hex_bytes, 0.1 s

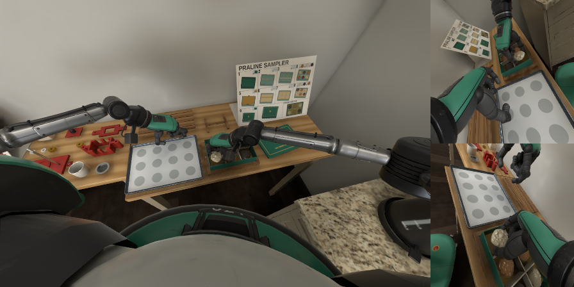R 3 532 294, -10 99 -12, -83 -1 56, 29, tips 15 15 124, 15 75 126, 6 43 71, -10 41 63, -21 39 57. L -164 460 321, 0 100 -1, -92 0 -39, 35, tips 15 -12 111, 15 -81 112, 6 -44 74, -10 -40 66, -21 -39 60. Base. Head 8 56. Camera 610, 0 83 56, 100 0 0

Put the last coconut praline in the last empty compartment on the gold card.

7F27FE821800800800DA8800800800800800800800800800800800800800800800800800800800800800A15800800800800800800800800800800800800800800800800800800800800
